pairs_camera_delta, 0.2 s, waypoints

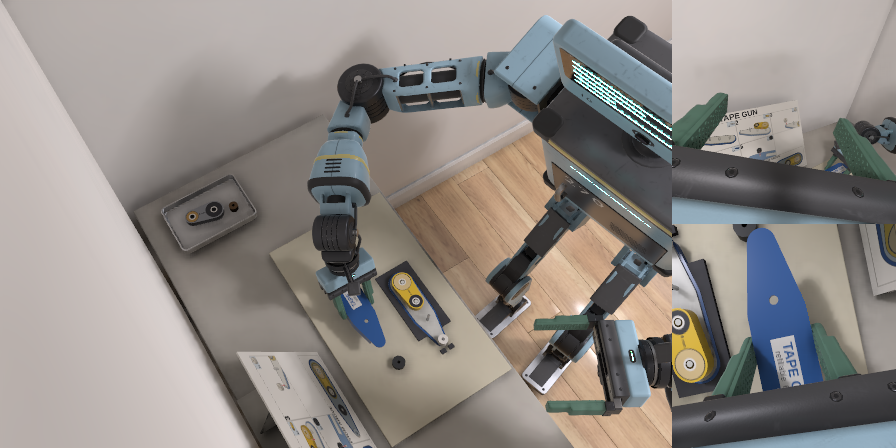R 42 170 1469, 21 74 64, -86 45 -23, 55. L 298 196 979, -100 3 8, 2 -83 55, 110. Base. Camera 1444, -2 -46 -89

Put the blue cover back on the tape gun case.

R: position x=+37 y=-17 z=-22 rotation rx=+0.0 ry=-0.2 rz=-0.4 grip=-10 | L: position x=+0 y=+0 z=+0 | base forward=+0 left=+0 turn_left=+0.0
